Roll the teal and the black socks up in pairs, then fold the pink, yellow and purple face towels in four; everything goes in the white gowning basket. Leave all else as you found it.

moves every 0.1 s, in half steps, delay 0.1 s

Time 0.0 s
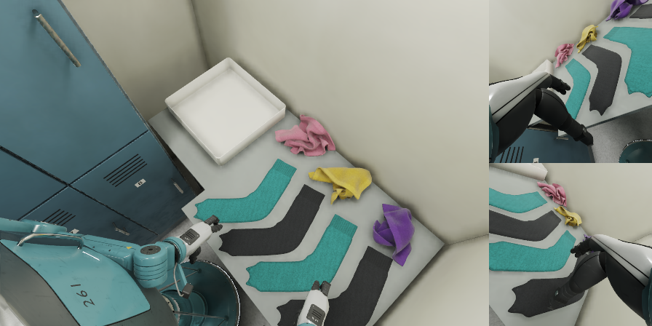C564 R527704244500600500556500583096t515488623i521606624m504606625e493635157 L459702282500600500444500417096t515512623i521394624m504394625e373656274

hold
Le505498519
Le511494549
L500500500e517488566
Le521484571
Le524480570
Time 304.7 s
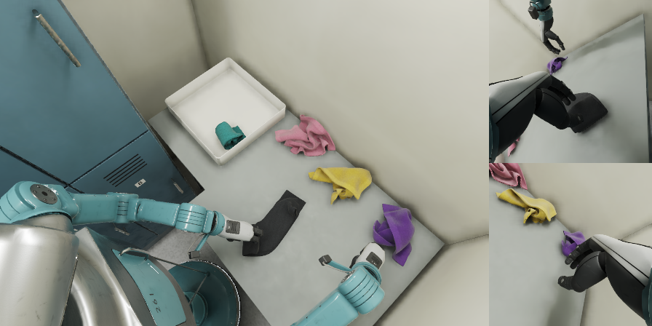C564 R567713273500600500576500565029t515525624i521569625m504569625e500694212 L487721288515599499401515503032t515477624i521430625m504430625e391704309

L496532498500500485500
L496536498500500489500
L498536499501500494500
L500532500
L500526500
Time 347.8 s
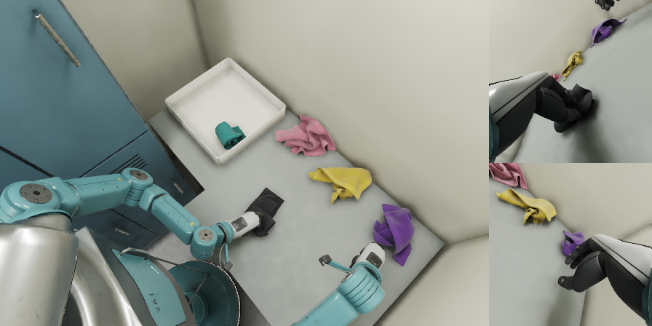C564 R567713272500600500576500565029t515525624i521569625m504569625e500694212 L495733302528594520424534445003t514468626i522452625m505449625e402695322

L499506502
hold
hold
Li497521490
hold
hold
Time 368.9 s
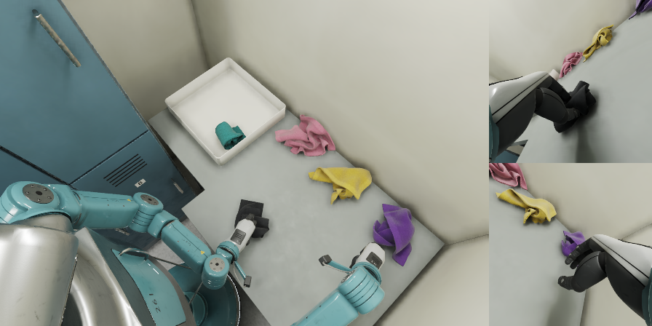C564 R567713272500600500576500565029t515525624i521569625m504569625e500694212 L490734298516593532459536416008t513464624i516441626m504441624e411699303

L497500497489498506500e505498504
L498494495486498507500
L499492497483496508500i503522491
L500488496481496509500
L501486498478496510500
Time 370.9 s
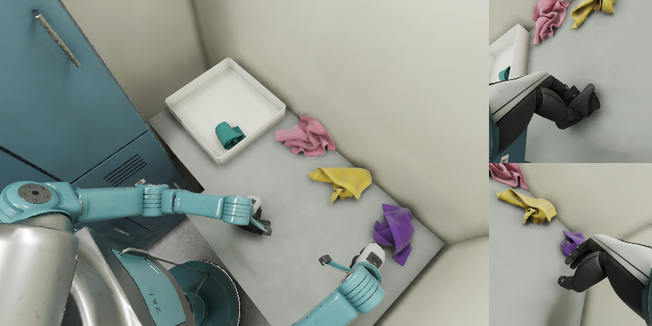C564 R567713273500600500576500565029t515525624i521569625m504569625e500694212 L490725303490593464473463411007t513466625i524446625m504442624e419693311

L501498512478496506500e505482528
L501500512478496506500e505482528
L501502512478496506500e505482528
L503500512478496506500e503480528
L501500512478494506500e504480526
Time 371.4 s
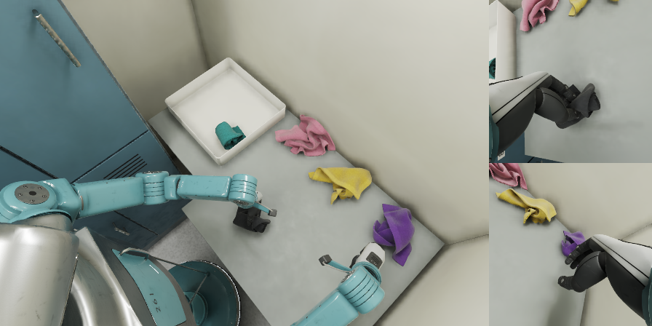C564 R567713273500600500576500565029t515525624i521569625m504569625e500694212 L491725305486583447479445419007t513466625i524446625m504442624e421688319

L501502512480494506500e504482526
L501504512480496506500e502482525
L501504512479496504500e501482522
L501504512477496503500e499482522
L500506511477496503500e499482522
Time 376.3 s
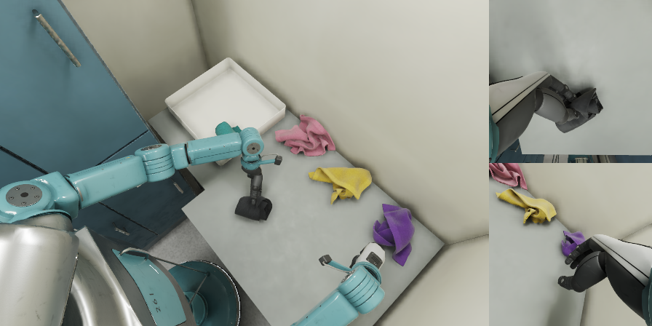C564 R567713273500600500576500565029t515525624i521569625m504569625e500694212 L493729322493549413496413451006t512466625i524447625m504442624e425674332

L500502511523502497500t503514500i499483500m500486501
L501504512523500497500t503516501i498482500m500488501
L500504511525500498500t501511500m500495500
L500504511525500498500t500503500i499496500
L502502510523500497500i500501500m500501500
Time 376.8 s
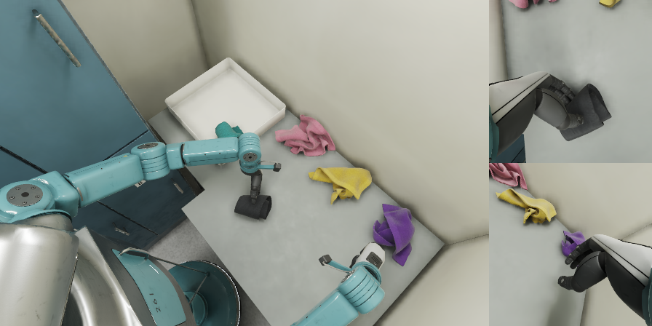C564 R567713273500600500576500565029t515525624i521569625m504569625e500694212 L493731325492568427493426433039t516480625i521426625m504426626e422675334

L502502510523500497500
L501502512525500498500
L500502511524500500500
L501500512522500499500
L502500510523500497500
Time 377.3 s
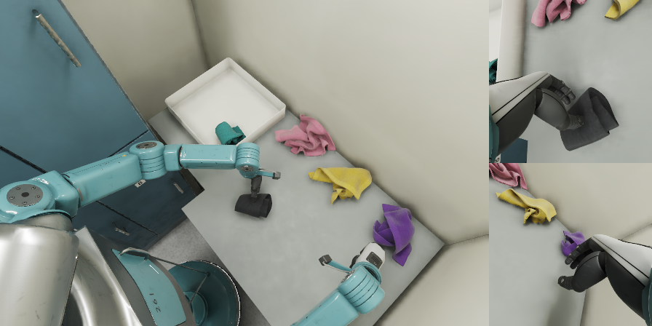C564 R567713273500600500576500565029t515525624i521569625m504569625e500694212 L493732329494582444491443418039t515481625i521426625m504427625e420675335

L500500509523500497500
hold
L499502502504500500500t500499500
hold
L500500500
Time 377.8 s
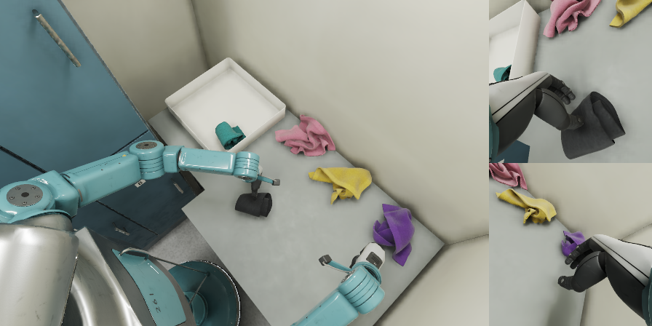C564 R567713273500600500576500565029t515525624i521569625m504569625e500694212 L493732331496590456490456411039t515481625i521426625m504427625e419675335

Lt499499500
hold
Lt499501500i500498500m500498500
L500496500t500508500i500492500m500492500
L500492500503500499500t500514500i500487500m500487500
L500486500504500500500t500517500i500484500m500484500
L500480500506500501500t500518500i500484500m500483500
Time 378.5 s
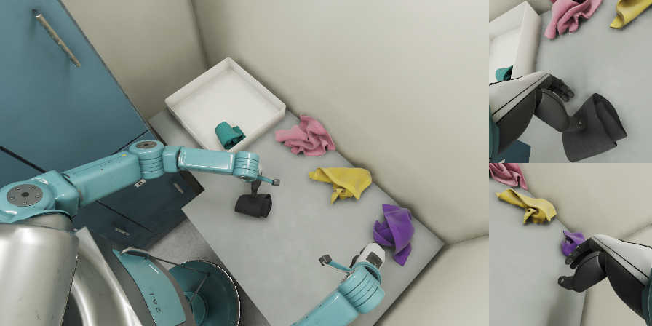C564 R567713273500600500576500565029t515525624i521569625m504569625e500694212 L493731331496590458490457410058t515489625i521416625m504416626e419675335

L502474501506502501500t501515500i500484500m500483500e502486510
L502474501507502499500t501514498m500485499e501486512
L499476502507502499500i500493499
L500480500507502499500i500496499
L500484500509502500500m500499500
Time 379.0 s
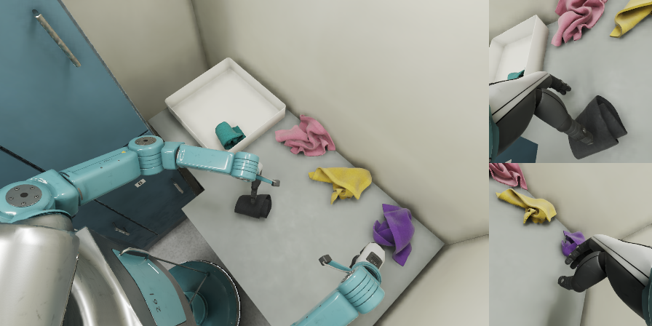C564 R567713273500600500576500565029t515525624i521569625m504569625e501694212 L493725331496593463489463408096t515511623i521396625m504394625e420673337

L499488497511500500500t500501500
L497492492512502499500
L495494487514502498500
L491496481516502498500
L491496476516502498500
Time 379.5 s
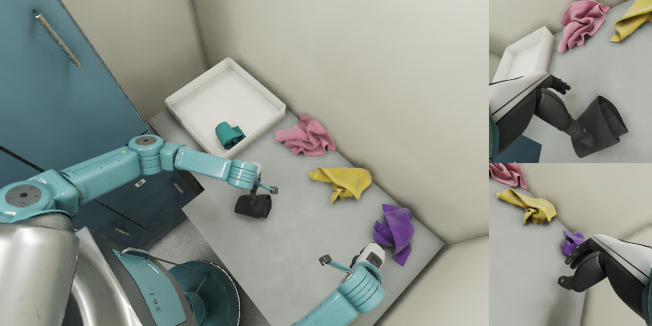C564 R567713273500600500576500565029t515525624i521569625m504569625e501694212 L493722330497597474487474404096t515512623i521394624m504394625e420672337

L491496476516502498500
L489496475516502498500
L491498476516502498500
L492500479516502498500
L495506481516502498500
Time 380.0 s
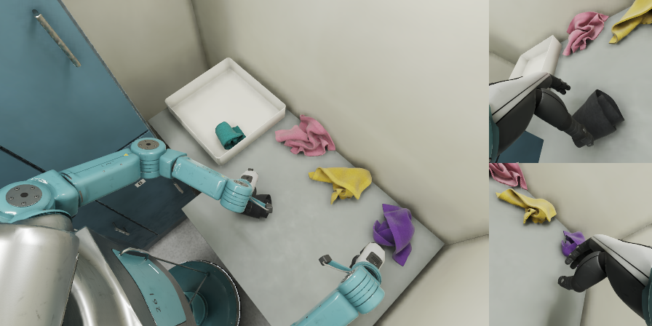C564 R567713273500600500576500565029t515525624i521569625m504569625e501694212 L490722324499599489485489402096t515512623i521394624m504394625e420674336

L496516483514504498500
L499522488512504499500
L499522493509502500500
L501520498
L501522498
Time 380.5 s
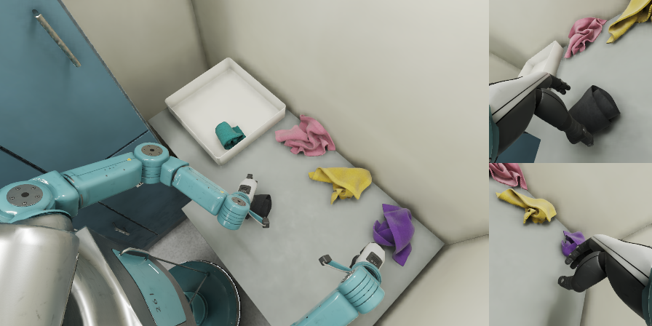C564 R567713273500600500576500565029t515525624i521569625m504569625e501694212 L489726321500600500482500402096t515512623i521394624m504394625e421677333

L500522500
L500522500
L500522500e499502497
L500524500e499502497
L500522500
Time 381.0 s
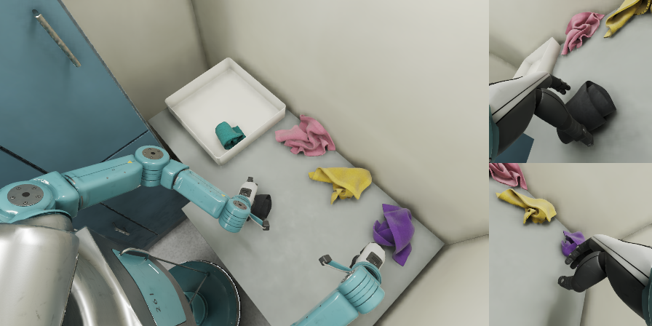C564 R567713273500600500576500565029t515525624i521569625m504569625e501694212 L489732321500600500482500402096t515512623i521394624m504394625e421678331

L500520500
L499514502
L500510500
hold
hold
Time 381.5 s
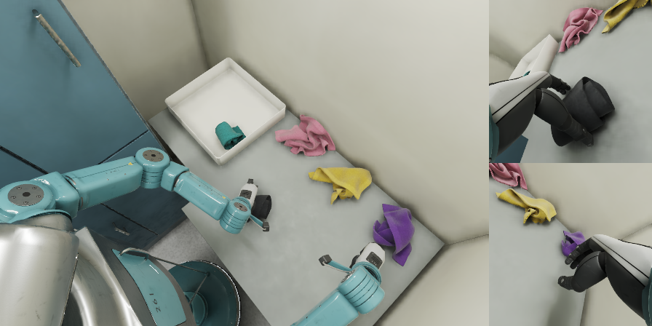C564 R567713273500600500576500565029t515525624i521569625m504569625e501694212 L490736321500600500482500402096t515512623i521394624m504394625e420680330

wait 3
Lt500497501i500507501m500504500
Lt500491501i500513501m500509500
Lt500488501i500514501m500513500
Lt500489500i500512500m500513500
Lt499488500i500512500m500512500
Lt500487500i500511500m500512500
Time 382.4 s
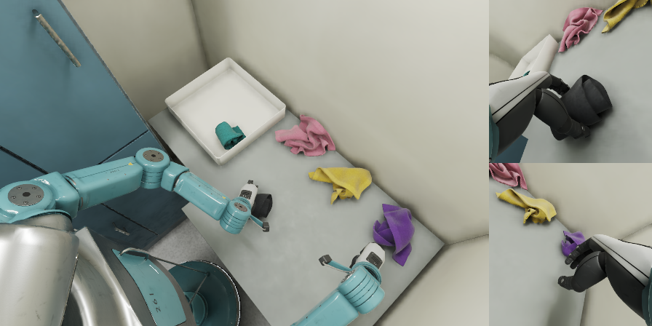C564 R567713273500600500576500565029t515525624i521569625m504569625e501694212 L490736321500600500482500402074t516499624i521412625m504409625e420680330

Lt500486500i500512500m500512500
Lt500488500i500511500m500512500
Lt500490500i500505500m500511500
Lt500492500i500504500m500505500
Lt500497500m500503500
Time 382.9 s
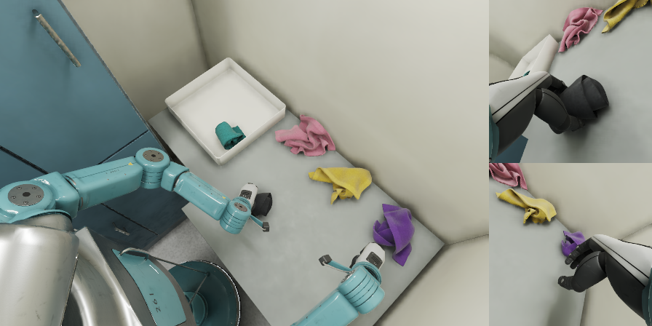C564 R567713273500600500576500565029t515525624i521569625m504569625e501694212 L490736321500600500482500402040t515482624i521427626m504427625e420680330

Lt500497500
Lt500494499i500505499m500503500
Lt501484496i499512497m500506498
Lt502479495i499515497m500508498
Lt501487497i500509498
Lt500497500i500503500m500503500
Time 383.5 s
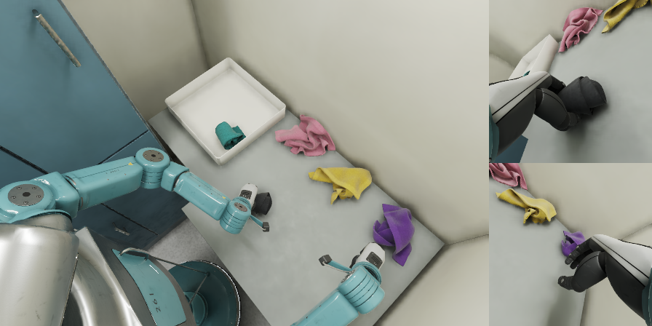C564 R567713273500600500576500565029t515525624i521569625m504569625e501694212 L490736321500600500482500402018t516469622i521437624m504433624e420680330

Lt500501501m500501501
Lt500502501i500501500
Lt500502501
L499500502i500501500
Lt500501500
Lt500501500i500500501
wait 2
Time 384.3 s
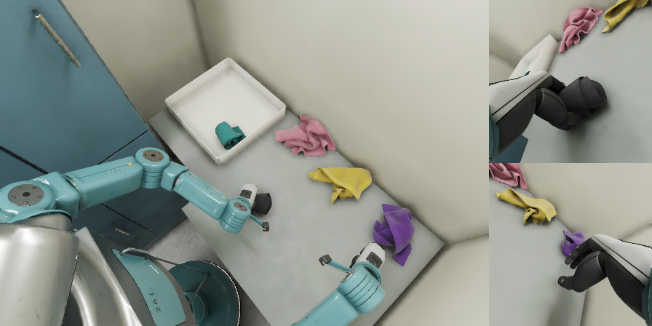C564 R567713273500600500576500565029t515525624i521569625m504569625e501694212 L489736322500600500482500402021t515473624i521436625m504435625e420680330

L498500499
Lt500500501m500500501
L500500500
Lm500501500
Lt500498500m500502500
Li500502500
hold
Lm500502500
hold
Lt500498499
Li500502499
hold
Lt500498500
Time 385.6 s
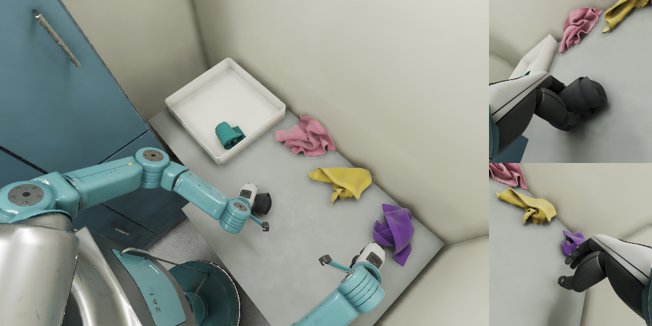C564 R567713273500600500576500565029t515525624i521569625m504569625e501694212 L489736322500600500482500402020t515472625i521438625m504438626e420680330

Li500501500
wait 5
L500494500
L500488500
L500478500
L500470500
L500462500
L500458500
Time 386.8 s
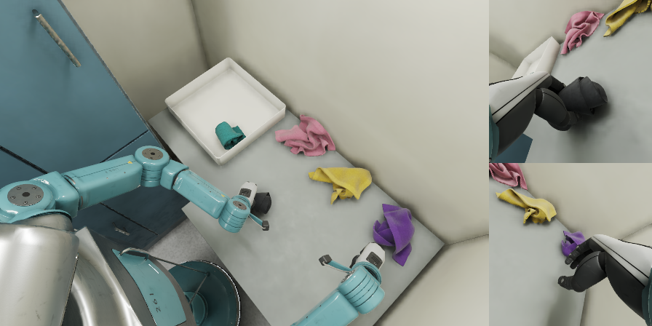C564 R567713273500600500576500565029t515525624i521569625m504569625e501694212 L489732322500600500482500402019t515472625i521438625m504438626e420678331

L500456500
L500456500e508480512
L503456499
L502456501
L500456500
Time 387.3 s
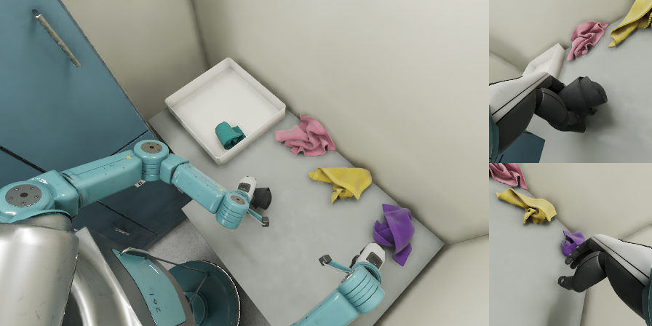C564 R567713273500600500576500565029t515525624i521569625m504569625e501694212 L489720322500600500482500402019t515472625i521438625m504438626e422674334

L500456500
L500458500e511468514
L501458498e516450522
L500460500e516446524
L499466502e512454518
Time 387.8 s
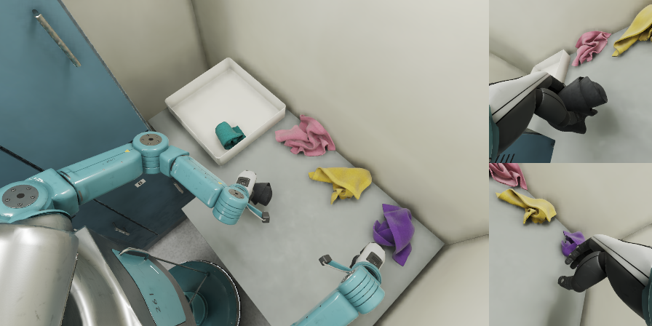C564 R567713273500600500576500565029t515525624i521569625m504569625e500694212 L489708321500600500482500402019t515472625i521438625m504438626e425667337

L500474500e508466512
L500484500e506478507
L500492500
hold
hold
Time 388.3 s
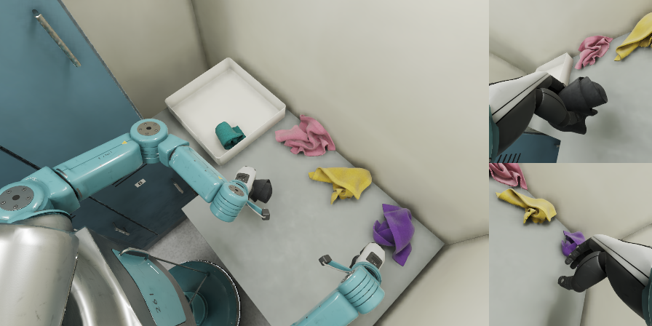C564 R567713273500600500576500565029t515525624i521569625m504569625e500694212 L489702322500600500482500402019t515472625i521438625m504438626e427659340

hold
hold
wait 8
L502498501
L507494503
L517486505500504500500e507500494
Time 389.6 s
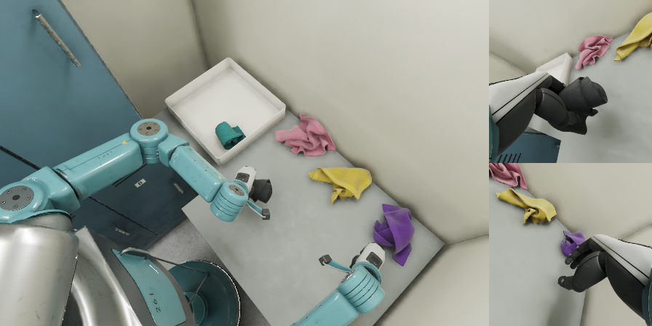C564 R567713273500600500576500565029t515525624i521569625m504569625e500694212 L490702322500600500482500402019t515472625i521438625m504438626e427659340

L528474510500506500500e510502491
L538464519500506500500e514500489
L544454530500508500500e516496488
L547446542501510498500e514494489
L548438556501510498500e514494489
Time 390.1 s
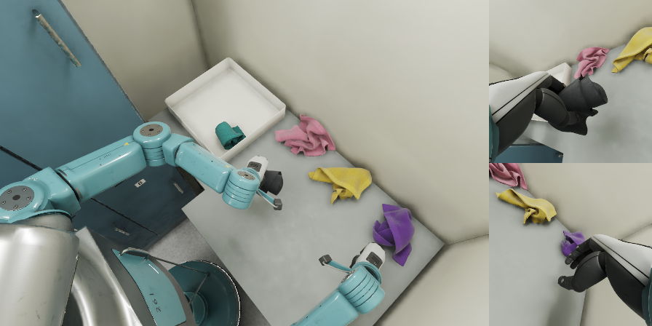C564 R567713273500600500576500565029t515525624i521569625m504569625e501694212 L499693327499600500477500403019t515472625i521438625m504438626e430658338

L541432575501508498500e515492491
L531432592500508500500e511492496
L517436610e504492500
L499444626503504499500e498496504
L481456638e490500509
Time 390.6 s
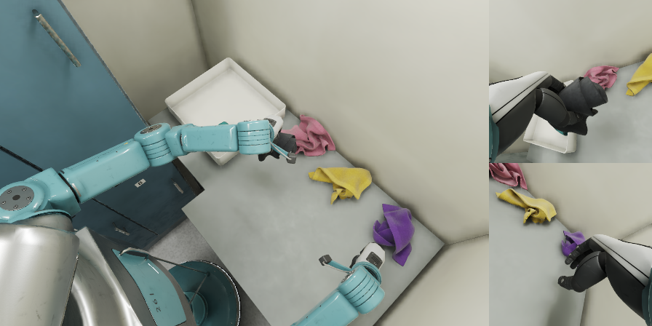C564 R567713273500600500576500565029t515525624i521569625m504569625e500694212 L507676350500600499470499404019t515472625i521438625m504438626e433656336

L461472643503498499500e484506512
L443490645501496498500e479516513
L429508641503494499500e475522513
L415524633503494499500e470528513
L406536620503494499500e467536510
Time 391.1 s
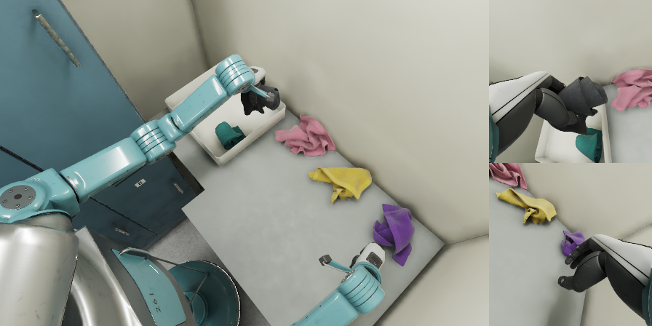C564 R567713273500600500576500565029t515525624i521569625m504569625e500694212 L494672387500600499472499404019t515472625i521438625m504438626e429658339

L401548607502492501500e467540505
L401556592e467542501
L403558576502494501500e469542497
L405560563e471542492
L413558549e474540489
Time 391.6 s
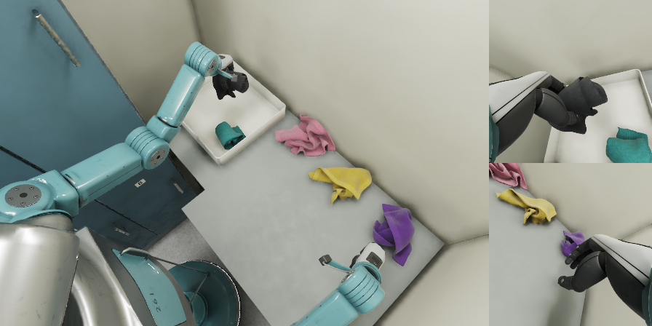C564 R567713273500600500576500565029t515525624i521569625m504569625e501694212 L469686412500600499477499403019t515472625i521438625m504438626e421668340

L422556538502498501500e477536488
L433550528e481530487
L443542521502498501500e483524488
L457534514e487518490
L468526508e492514492
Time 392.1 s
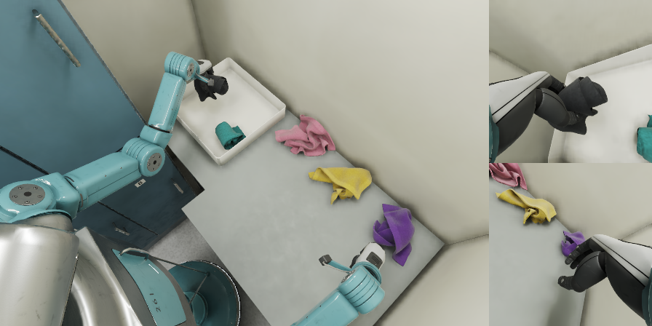C564 R567713273500600500576500565029t515525624i521569625m504569625e501694212 L450700421500600500479500402019t515472625i521438625m504438626e415676337

L482514505e496508494
L493506501
hold
hold
hold
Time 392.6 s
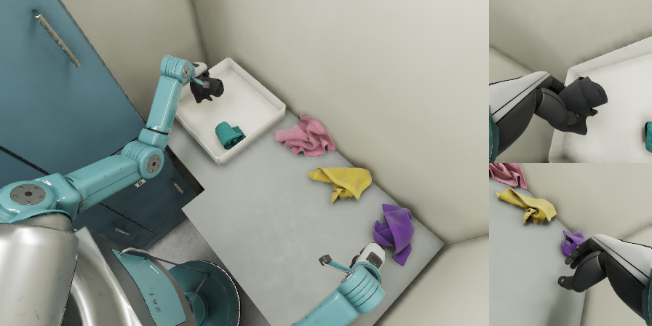C564 R567713273500600500576500565029t515525624i521569625m504569625e500694212 L447702422500600500479500402019t515472625i521438625m504438626e414678336

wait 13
L499504502
L499510502e488506501
L497520503e483508504
L496526505e482508501
L497530503e487508499
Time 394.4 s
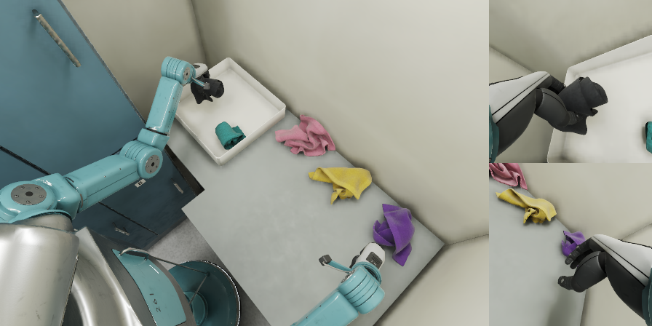C564 R567713273500600500576500565029t515525624i521569625m504569625e501694212 L447705422500600500479500402019t515472625i521438625m504438626e412679337

L497532501
L499534502
L498534504
L499532502
L498530499
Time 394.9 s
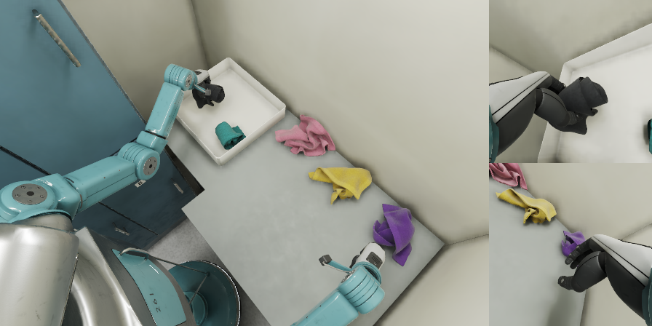C564 R567713273500600500576500565029t515525624i521569625m504569625e501694212 L446713423500600500479500402019t515472625i521438625m504438626e410681336

L501530498
L499530497498500499500
L499528493497500501500
L498528486495500502500
L496528479495500502500
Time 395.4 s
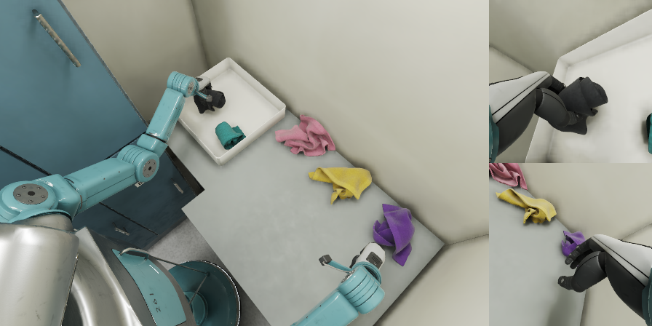C564 R567713273500600500576500565029t515525624i521569625m504569625e500694212 L446721422500600499479499402019t515472625i521438625m504438626e409683335

L495526476496500500500
L495524476496500500500
L494524478493500501500e486514492
L494524478493500501500e481510498
L496524479493500501500e485508495
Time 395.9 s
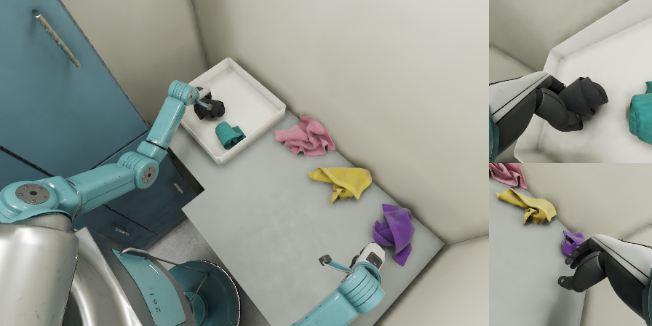C564 R567713272500600500576500565029t515525624i521569625m504569625e501694212 L445728416499600494479493402019t515472625i521438625m504438626e407687332

L496520479493500501500e493506495
L497518481493500501500e498508495
L497512488493500501500
L497510492
hold
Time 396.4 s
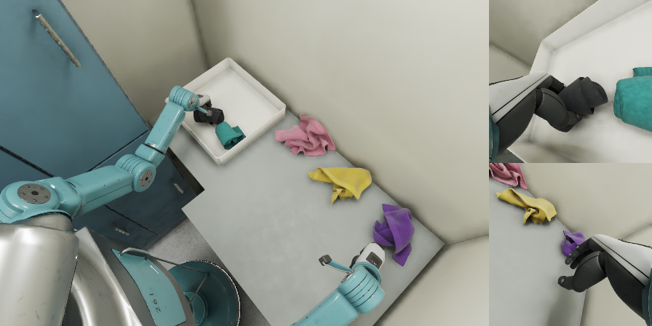C564 R567713273500600500576500565029t515525624i521569625m504569625e500694212 L444733411497599487479487403019t515472625i521438625m504438626e405689330

hold
L501500498
hold
hold
hold
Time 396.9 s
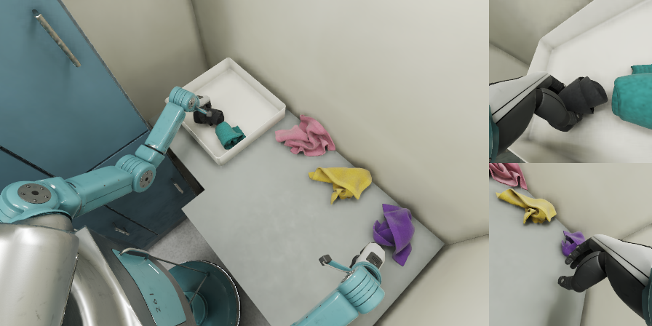C564 R567713273500600500576500565029t515525624i521569625m504569625e500694212 L444734410497599487479486403019t515472625i521438625m504438626e405689330

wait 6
Lt500502500i500498500m500497500
L500500500503500499500t500514502i500484502m500484502
Lt500528501i500469501m500474501
L500500500503500499500t500529499i500468499m500472500
L499498502503500499500t500520498
L500500500504500500500m500488498
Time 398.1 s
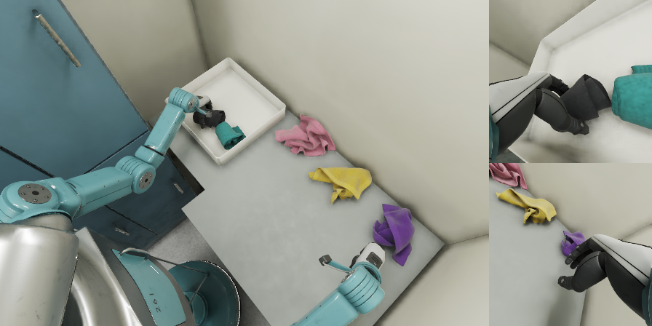C564 R567713273500600500576500565029t515525624i521569625m504569625e500694212 L444734410498599488479488403077t515500625i521405626m504410627e404689329

L502500501m500492498
Lm500496499
L499498502503500499500
hold
L500500500503500499500
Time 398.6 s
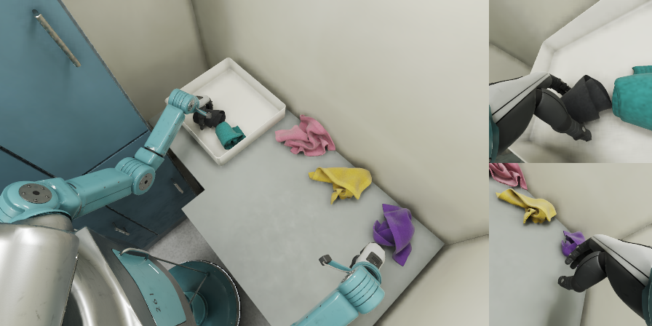C564 R567713273500600500576500565029t515525624i521569625m504569625e500694212 L444733411498600491479491403090t515506624i521401625m504400625e404690329

L500500500503500499500
L500500500504500500500
Le489504500
L500500500503500499500
L500500500
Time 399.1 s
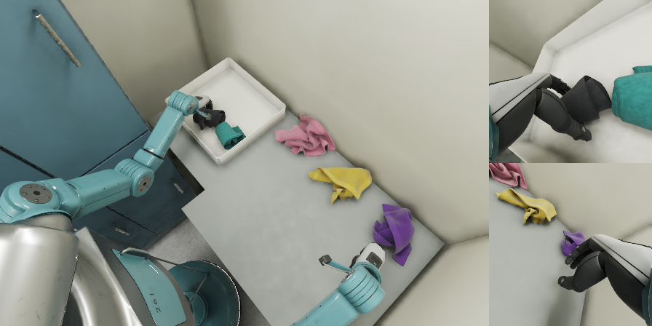C564 R567713272500600500576500565029t515525624i521569625m504569625e501694212 L444733411499600494479494402090t515506624i521401625m504400625e403691328

hold
hold
L500500500502500501500
hold
L500500500500500500500
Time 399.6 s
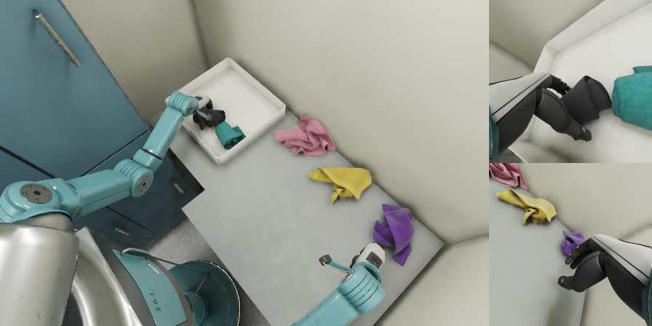C564 R567713273500600500576500565029t515525624i521569625m504569625e501694212 L444733411499600495479495402090t515506624i521401625m504400625e402692328

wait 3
L500494500
L500486500
L500474500
L500466500
L500458500
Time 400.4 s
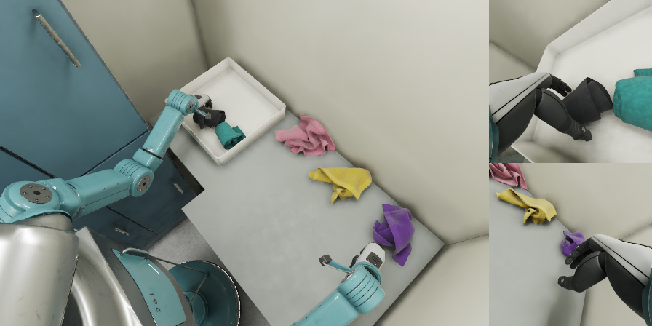C564 R567713273500600500576500565029t515525624i521569625m504569625e501694212 L444730411499600495479495402090t515506624i521401625m504400625e402691328

L500452500
L500450500
L499452502
L499452502
L500452500
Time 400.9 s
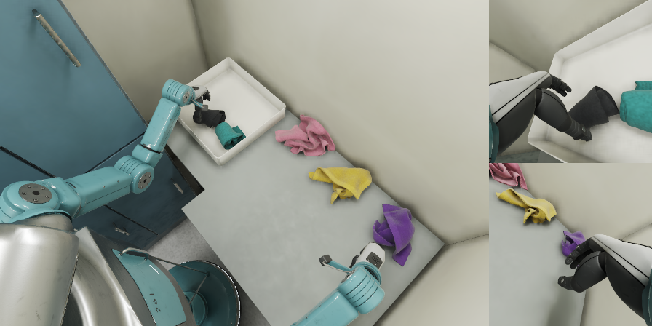C564 R567713273500600500576500565029t515525624i521569625m504569625e501694212 L444718411499600495479495402090t515506624i521401625m504400625e403689330

L500456500
L498462499
L500470500
L500480500
L500490500
